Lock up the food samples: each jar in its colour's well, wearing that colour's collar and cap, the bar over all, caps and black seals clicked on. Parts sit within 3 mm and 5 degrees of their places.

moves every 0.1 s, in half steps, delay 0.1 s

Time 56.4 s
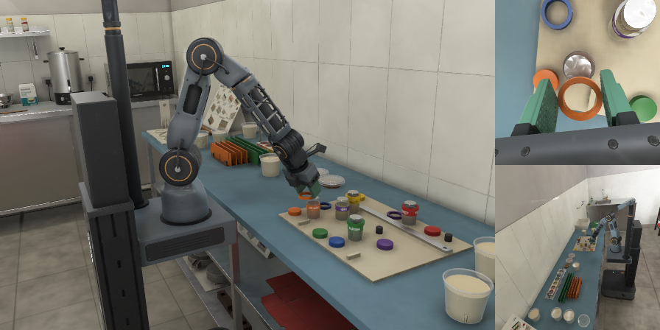C516 R543619567534588532570499428049e471510550

R526504522
R529508525
R523514520
R512520510
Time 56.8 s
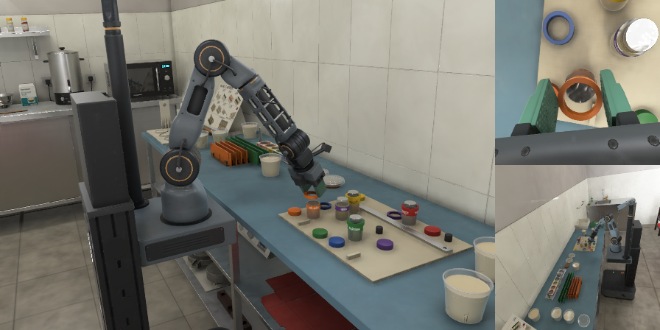C516 R548621572534588532570499428049e476512552

R503522503
R500524500
R500522500
R500518500
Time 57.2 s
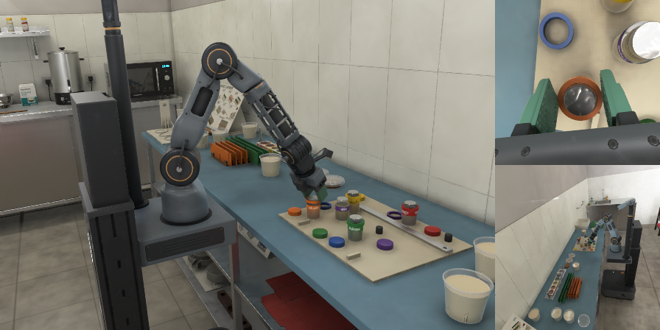C516 R549627572534588532570499428049e481514553

R500510500
hold
hold
R500500500
hold
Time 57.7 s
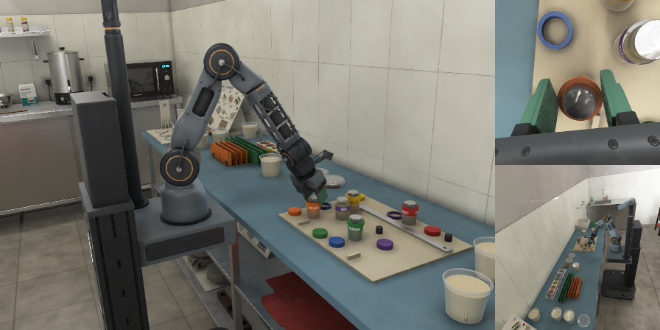C516 R549627572534588532570499428049e481514552

hold
hold
R500500500500500500510
R500500500500500500506
hold
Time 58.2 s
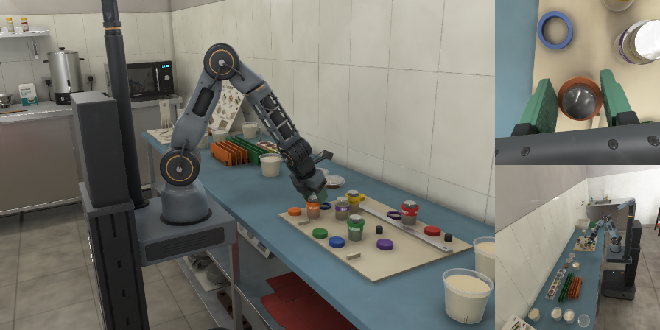C516 R549627572534588532570499428049e481514553

hold
hold
R500492500
R500480500
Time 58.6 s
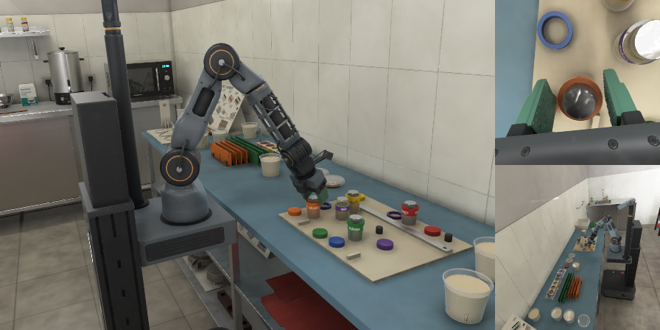C516 R549627572534588532570499428055e481514552

R510470495500502500500
R526466488503504500500
R555472476505506497500
R582480463505508494500
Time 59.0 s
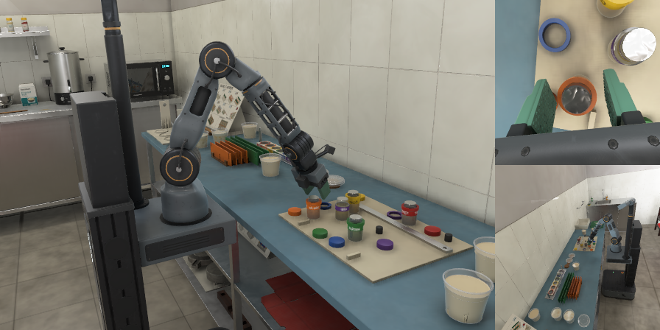C516 R553620570535588533568500427055e479513551

R596488456505510494500
R602492453507510492500
R602494453505510491500
R603496452505510491500
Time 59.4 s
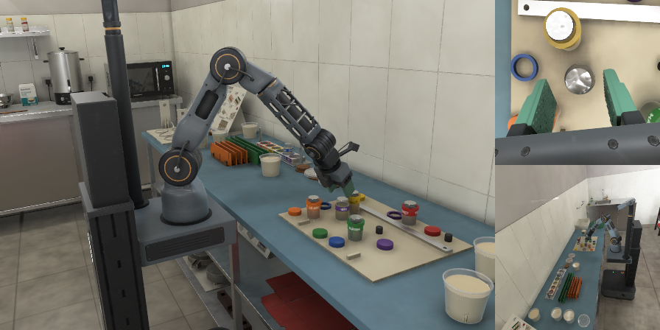C516 R573618561541584534563500422055e491520547

R603496454505510491500
R604496453505512491500
R604496453505512491500
R603496454505510491500
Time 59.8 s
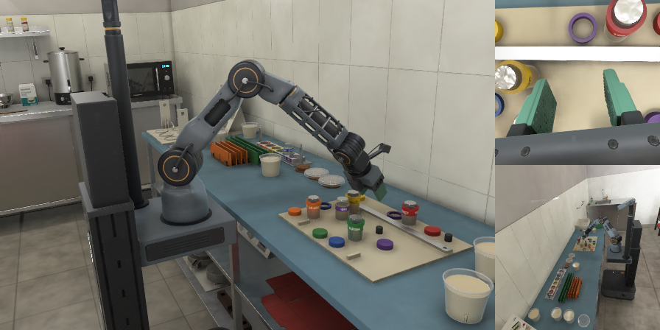C516 R595617551548581533557500418055e503530543

R603496454505510491500
R602498453506512490500
R600512455505512488500
R595528458504510490500
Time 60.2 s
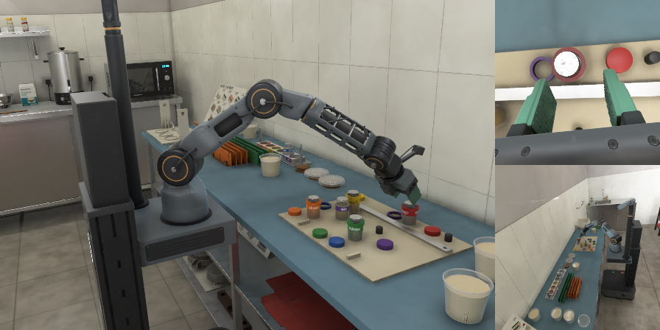C516 R617617542556576533550500414055e514546538

R572546469502508494500
R543556481502506494500
R521550491
R510534498
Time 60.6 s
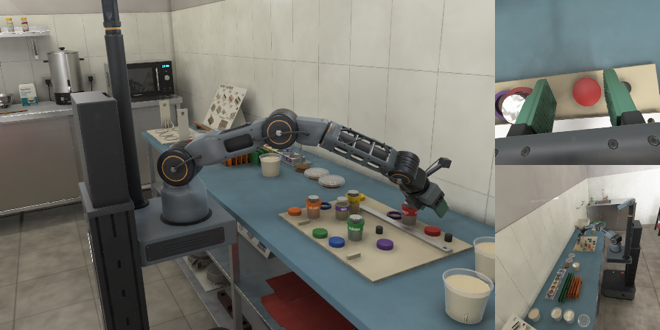C516 R630628536560573531546500411055e521563536

R503518500
hold
hold
hold
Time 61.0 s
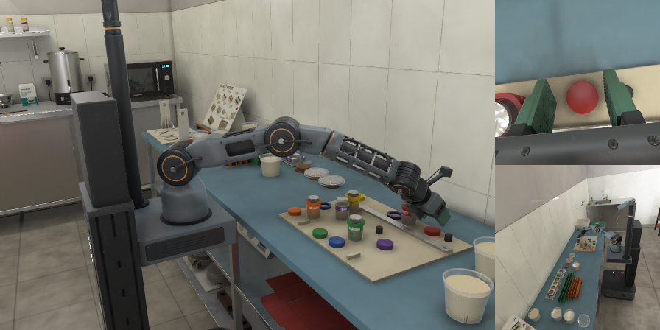C516 R630631536561573531546500411055e522565536

R500508500
R500518500
R502528501
R503532500
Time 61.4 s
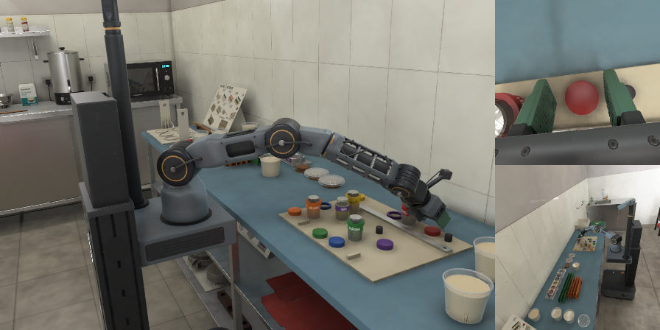C516 R630634536561573531546500411055e522567536

R502528501
R500518500
R500510500
hold
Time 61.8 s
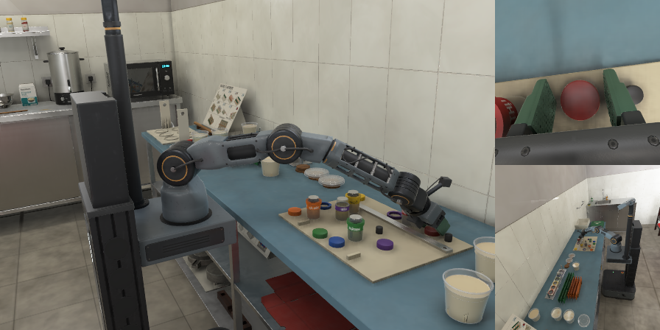C516 R631639536561573531546500411055e523570535

hold
R500498500500500500460
R500500500500500500460
R500500500500500500460
R500500500500500500460
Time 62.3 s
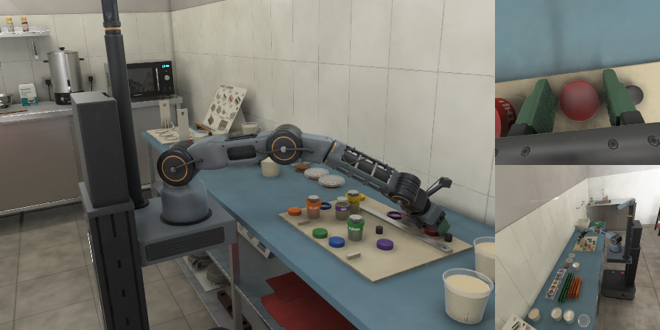C516 R631639536561573531546500411044e523570535

R500500500500500500490
R500500500500500500490
R500498500500500500490
R500488500
R497472500
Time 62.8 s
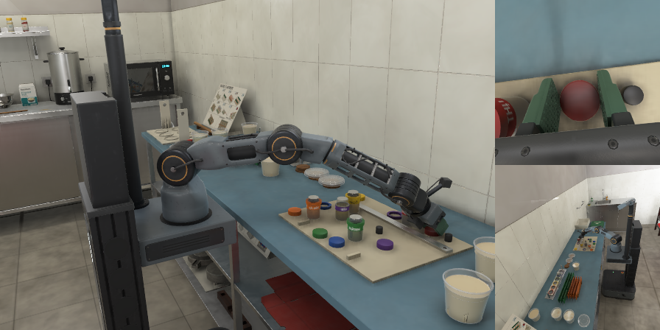C516 R631638536561573531546500411043e523570535

R496448502
R492428506500498500500
R483424514
R469430523499496502500
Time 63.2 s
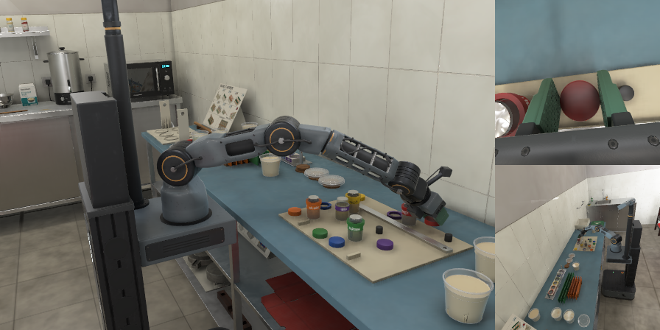C516 R629626537561573532547500411043e520559536

R453450536499494502500
R439468545500492500500
R439486545502492501500
R450498536502492501500
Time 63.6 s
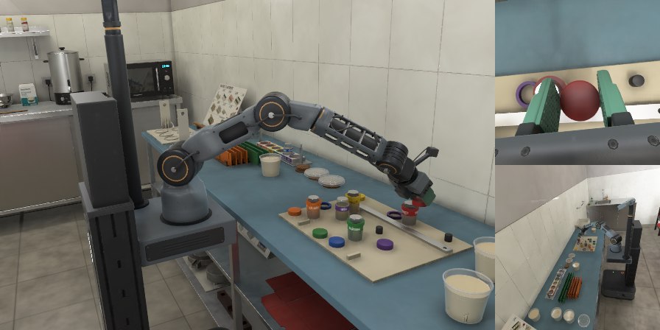C516 R619617544560573534550499413043e512542540

R468508525
R483510514
R493506508
hold
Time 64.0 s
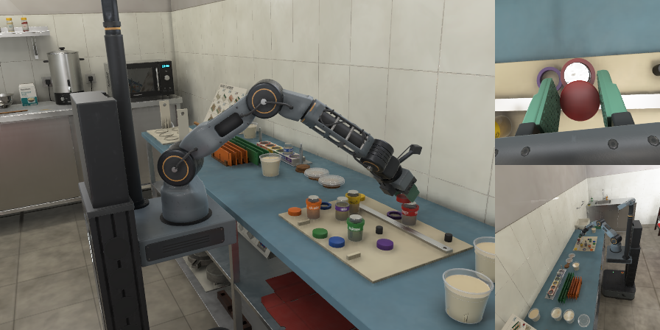C516 R613618549558573536552500415043e510539541

R500502500
hold
hold
R509502505
R519502511
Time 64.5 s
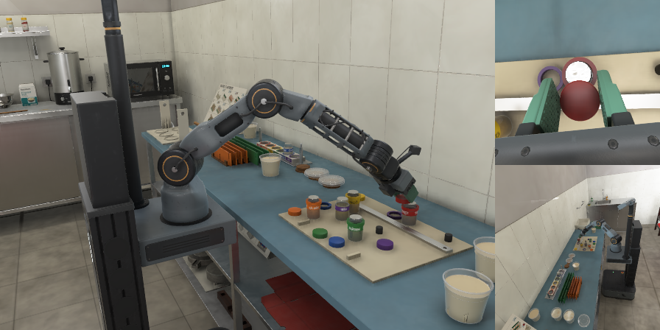C516 R613618549558573536552500415043e511540542

R528506519
R533508520
R524516515
R512522508
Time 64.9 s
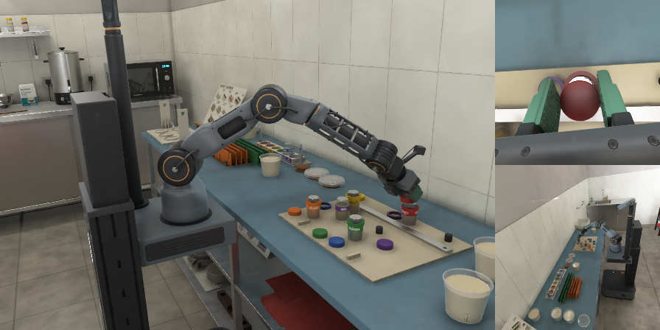C516 R619620553558573536553500415043e515545543

R503526503
R500528500
R500524500
R500524500499498502500
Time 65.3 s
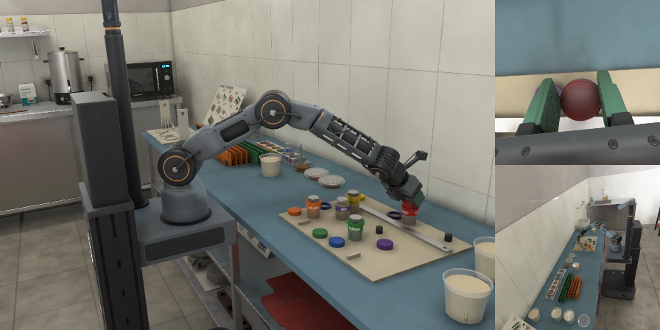C516 R619624553559573536553500415043e516547543

R500526500
hold
R498516499
R498508499
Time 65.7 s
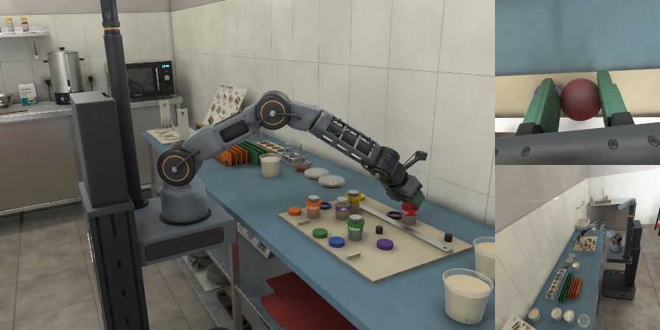C516 R619624553559572536553500415043e516548543

R498506499
hold
hold
R499492502
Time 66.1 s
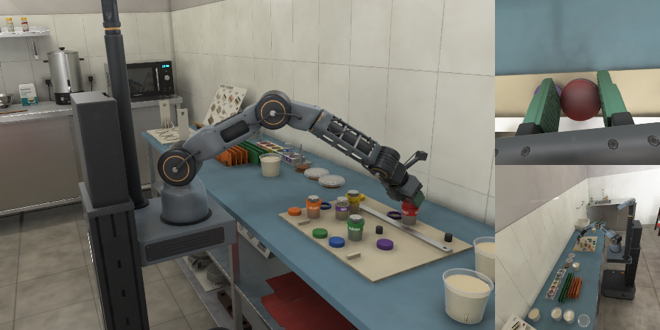C516 R619624553558573536553500415043e516547543

R496478505
R483458522500498500500
R466448545500494500500
R452446567500492500500
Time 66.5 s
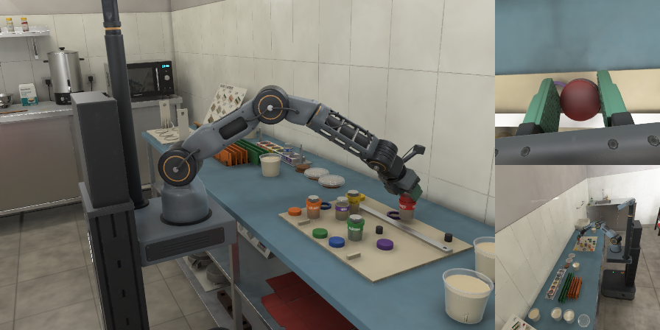C516 R616617558557573537555500416043e512541545

R445450579500490500500
R439452582500490500500
R438456584502490501500
R438458587502490501500
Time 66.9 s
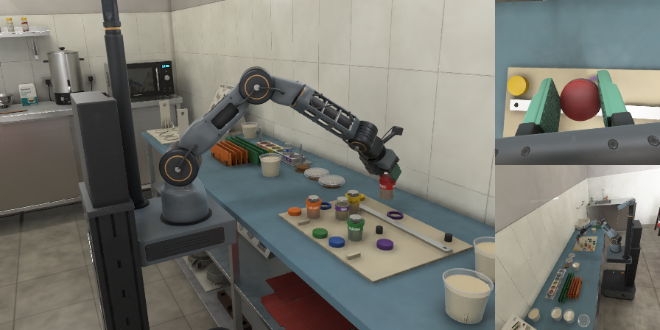C516 R602605577554573541561500421043e502529552

R438460587500488500500
R438462587500488500500
R437464588500490500500
R437468588500490503500
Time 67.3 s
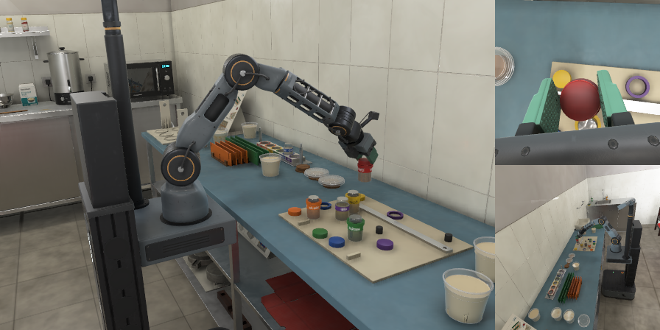C516 R588597596551573545567499426043e491520558

R437470588502488501500
R437472588500488500500
R435476590500488500500
R434480591500488500500
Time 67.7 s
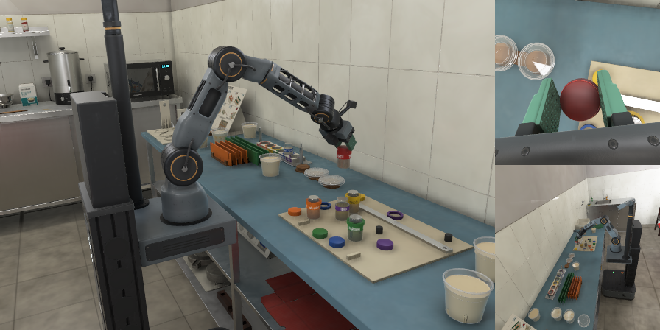C516 R576592612547573549572499431043e482516563

R435484590502490501500
R434490591502490501500
R434492591500488500500
R434496591500488500500
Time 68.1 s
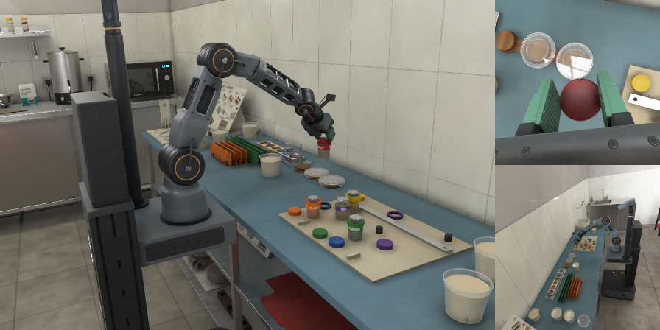C516 R562590632543573552577500437043e476514567

R435496587500488500500
R444496576500490500500
R455498561502492501500
R469502542
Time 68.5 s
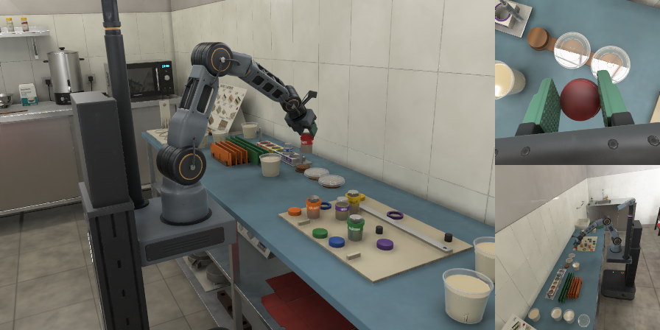C516 R550590648539573555582500442043e473514572

R481504525500496500500
R492502512
hold
hold
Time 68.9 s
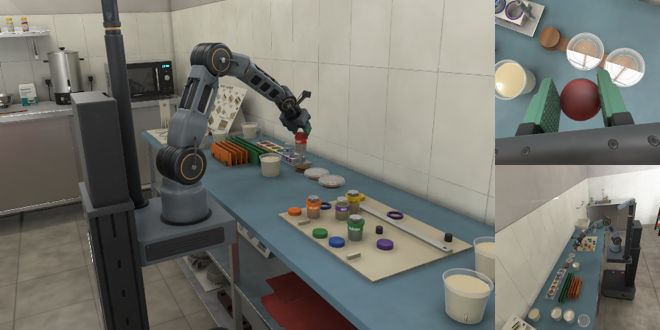C516 R548590651539573556583500444043e472514573

hold
B498500497
B491500489
B482500476
R498498496 B472501463
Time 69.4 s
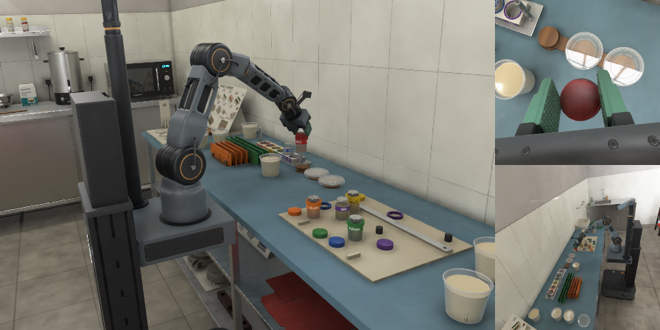C516 R548590648539574555581500442043e470514570

B464502451
B456502442
R500498497 B450503435
R500498497500502500500 B445504428
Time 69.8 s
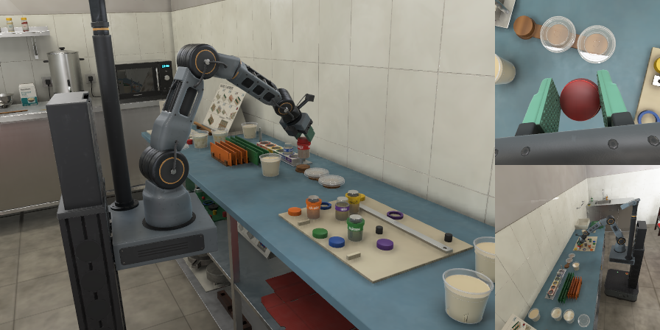C516 R547590619549573547570500429043e457514557

B441504423
B440504424
B440504423
B441504424
